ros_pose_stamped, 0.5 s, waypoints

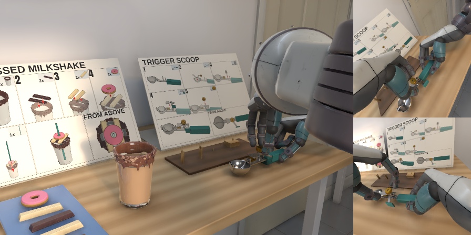R 679 133 18, 9 69 -72, 99 -13 0, 11, tips 24 36 153, 24 78 155, 9 55 78. L 682 217 69, 0 0 -100, -82 57 0, 39, tips 22 -28 153, 34 -88 155, 9 -88 154. Camera 223 967 396, 70 -66 -29, -68 -73 2
right_pose: {position: {x: 0.6794, y: 0.1330, z: 0.0175}, orientation: {x: -0.698, y: -0.610, z: -0.282, w: 0.249}}
right_gripper: {position: 0.0108}
right_thumb: {thumb_x: 0.0241, thumb_y: 0.0356, thumb_z: 0.1533}
right_index: {index_x: 0.0243, index_y: 0.0782, index_z: 0.1553}
right_middle: {middle_x: 0.0092, middle_y: 0.0555, middle_z: 0.0781}
left_pose: {position: {x: 0.6823, y: 0.2165, z: 0.0694}, orientation: {x: 0.462, y: -0.887, z: -0.002, w: 0.002}}
left_gripper: {position: 0.0394}
left_thumb: {thumb_x: 0.0217, thumb_y: -0.0283, thumb_z: 0.1529}
left_index: {index_x: 0.0337, index_y: -0.0881, index_z: 0.1545}
left_middle: {middle_x: 0.0094, middle_y: -0.0881, middle_z: 0.1545}

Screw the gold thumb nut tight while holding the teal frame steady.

right_pose: {position: {x: 0.6795, y: 0.1326, z: 0.0215}, orientation: {x: -0.702, y: -0.609, z: -0.276, w: 0.246}}
right_gripper: {position: 0.0193}
right_thumb: {thumb_x: 0.0235, thumb_y: 0.0278, thumb_z: 0.1528}
right_index: {index_x: 0.0227, index_y: 0.0869, index_z: 0.1548}
right_middle: {middle_x: 0.0092, middle_y: 0.0550, middle_z: 0.0812}
left_pose: {position: {x: 0.6856, y: 0.2269, z: 0.1044}, orientation: {x: 0.461, y: -0.887, z: -0.002, w: 0.002}}
left_gripper: {position: 0.0508}
left_thumb: {thumb_x: 0.0218, thumb_y: -0.0223, thumb_z: 0.1529}
left_index: {index_x: 0.0337, index_y: -0.0933, index_z: 0.1545}
left_middle: {middle_x: 0.0094, middle_y: -0.0938, middle_z: 0.1545}
